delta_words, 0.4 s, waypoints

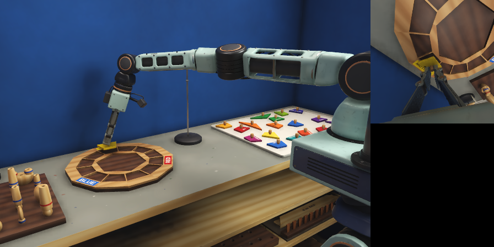R -286 385 1063, -34 94 -5, 14 0 -99, 12. Base. Camera 448, 0 30 95, 100 2 0

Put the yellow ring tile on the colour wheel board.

R right 2 down 7 near 1 ccw 4 close 12 B500500500
